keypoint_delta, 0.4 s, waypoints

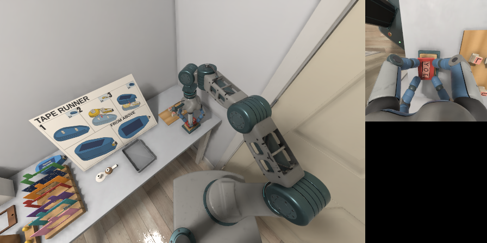R 48 617 438, 8 98 -16, 8 15 98, 48, tips 0 -34 156, 33 0 156, 0 33 156, -34 0 157. Base. Camera 684, 0 82 57, 100 0 0

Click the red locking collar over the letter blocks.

R509505488486510537483496509t500516494i475500489m500473487r527500487 B500500500
